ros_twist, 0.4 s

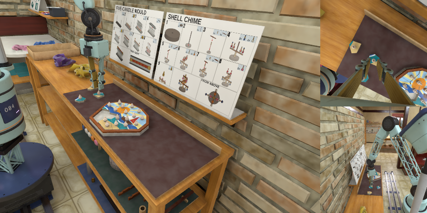R 582 120 79, 1 0 -100, 92 -40 1, 28. Base. Camera 975 -872 522, -4 88 -48, 99 8 7

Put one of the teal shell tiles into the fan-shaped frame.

twist: {linear: {x: 0.000, y: 0.000, z: -0.020}, angular: {x: 0.00, y: 0.00, z: 0.00}}
gripper: {position: 0.028}
cmd_vel: {linear: {x: 0.000, y: 0.000}, angular: {z: 0.000}}
